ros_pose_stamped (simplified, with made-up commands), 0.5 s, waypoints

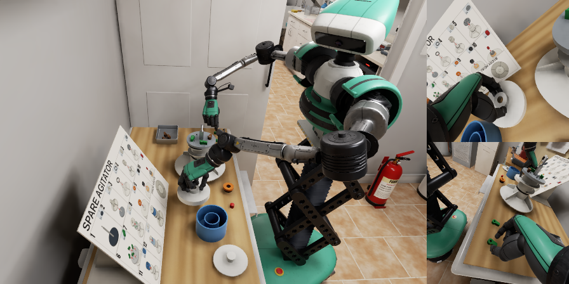R 416 -255 48, -21 4 -98, 19 98 0, 8, tips 15 30 125, 15 64 125, 6 43 74, -9 40 66, -22 39 60. L 540 216 86, 1 1 -100, -100 0 -1, 30, tips 15 -22 125, 24 -68 125, 6 -67 125, -10 -43 56, -22 -42 51. Base. Camera 570 923 751, -10 -83 -56, -99 8 6
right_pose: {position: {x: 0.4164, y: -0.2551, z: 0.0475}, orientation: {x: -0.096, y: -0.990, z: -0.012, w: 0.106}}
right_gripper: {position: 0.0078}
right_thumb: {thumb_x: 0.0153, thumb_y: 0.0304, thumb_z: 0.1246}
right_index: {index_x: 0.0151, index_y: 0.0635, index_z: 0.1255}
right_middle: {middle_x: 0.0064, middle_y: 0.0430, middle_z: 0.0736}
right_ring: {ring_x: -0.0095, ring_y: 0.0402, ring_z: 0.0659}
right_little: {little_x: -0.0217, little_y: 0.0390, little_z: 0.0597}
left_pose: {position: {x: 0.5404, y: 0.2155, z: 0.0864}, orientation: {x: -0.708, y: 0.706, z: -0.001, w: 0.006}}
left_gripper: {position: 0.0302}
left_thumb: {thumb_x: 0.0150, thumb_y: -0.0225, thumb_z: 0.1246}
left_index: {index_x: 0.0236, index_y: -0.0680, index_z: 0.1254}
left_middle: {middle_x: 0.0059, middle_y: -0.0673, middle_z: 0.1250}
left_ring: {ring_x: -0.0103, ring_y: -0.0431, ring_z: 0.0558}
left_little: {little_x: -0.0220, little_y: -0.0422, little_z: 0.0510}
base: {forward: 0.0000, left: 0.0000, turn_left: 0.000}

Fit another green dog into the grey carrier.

right_pose: {position: {x: 0.4158, y: -0.2496, z: 0.0256}, orientation: {x: -0.134, y: -0.985, z: -0.016, w: 0.105}}
right_gripper: {position: 0.0076}
right_thumb: {thumb_x: 0.0155, thumb_y: 0.0305, thumb_z: 0.1246}
right_index: {index_x: 0.0157, index_y: 0.0631, index_z: 0.1255}
right_middle: {middle_x: 0.0063, middle_y: 0.0431, middle_z: 0.0738}
right_ring: {ring_x: -0.0095, ring_y: 0.0400, ring_z: 0.0658}
right_little: {little_x: -0.0215, little_y: 0.0390, little_z: 0.0597}
left_pose: {position: {x: 0.5399, y: 0.2156, z: 0.0871}, orientation: {x: -0.708, y: 0.706, z: -0.001, w: 0.006}}
left_gripper: {position: 0.0156}
left_thumb: {thumb_x: 0.0161, thumb_y: -0.0405, thumb_z: 0.1206}
left_index: {index_x: 0.0224, index_y: -0.0563, index_z: 0.1217}
left_middle: {middle_x: 0.0058, middle_y: -0.0619, middle_z: 0.1233}
left_ring: {ring_x: -0.0105, ring_y: -0.0434, ring_z: 0.0554}
left_little: {little_x: -0.0213, little_y: -0.0414, little_z: 0.0507}
base: {forward: -0.0001, left: 0.0000, turn_left: 0.000}
